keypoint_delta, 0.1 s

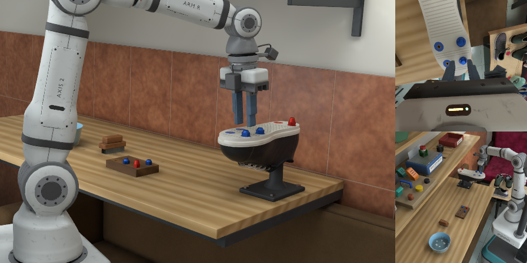R 120 266 1388, 9 100 3, 67 -3 -74, 29. Base. Camera 478, 1 21 98, 100 -4 0

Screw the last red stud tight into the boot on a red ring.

R466496511529498512534492518 B500500500
